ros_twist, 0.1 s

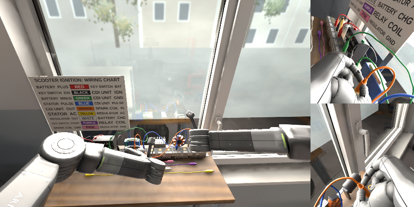R 595 -221 114, 61 21 -77, 32 -95 -1, 1, tips 18 35 106, 18 57 108, 7 44 65, -10 42 58, -22 41 53. L 608 86 58, 90 -2 -43, -5 -100 -5, 0, tips 19 -36 106, 18 -57 108, 7 -45 63, -10 -43 56, -22 -42 51. Base. Camera 114 -4 547, 90 -3 -43, -3 -100 0

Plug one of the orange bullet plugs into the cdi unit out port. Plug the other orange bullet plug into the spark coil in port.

right_twist: {linear: {x: 0.001, y: 0.003, z: 0.001}, angular: {x: 0.00, y: 0.00, z: 0.00}}
right_gripper: {position: 0.000}
right_thumb: {thumb_x: 0.000, thumb_y: 0.000, thumb_z: 0.000}
right_index: {index_x: 0.000, index_y: 0.000, index_z: 0.000}
right_middle: {middle_x: 0.000, middle_y: 0.000, middle_z: 0.000}
right_ring: {ring_x: 0.000, ring_y: 0.000, ring_z: 0.000}
right_little: {little_x: 0.000, little_y: 0.000, little_z: 0.000}
left_twist: {linear: {x: -0.004, y: -0.001, z: -0.014}, angular: {x: 0.00, y: 0.00, z: 0.00}}
left_gripper: {position: 0.000}
left_thumb: {thumb_x: 0.000, thumb_y: 0.000, thumb_z: 0.000}
left_index: {index_x: 0.000, index_y: 0.000, index_z: 0.000}
left_middle: {middle_x: 0.000, middle_y: 0.000, middle_z: 0.000}
left_ring: {ring_x: 0.000, ring_y: 0.000, ring_z: 0.000}
left_little: {little_x: 0.000, little_y: 0.000, little_z: 0.000}
cmd_vel: {linear: {x: 0.000, y: 0.000}, angular: {z: 0.00}}
